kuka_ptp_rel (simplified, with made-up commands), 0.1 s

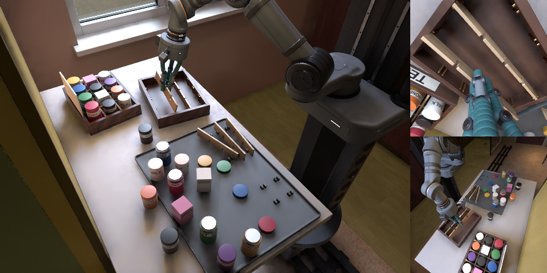R joints -3 70 47 80 2 55 6, 459 -409 67, 24 -3 -97, -96 14 -24, 11. Torso joints 717. Camera 853 464 779, -38 -58 -72, -84 53 2

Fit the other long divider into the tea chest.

PTP_REL {A1 -0.09, A2 0.36, A3 -0.14, A4 0.32, A5 0.15, A6 -0.13, A7 -0.33}
GRIP(0.0)
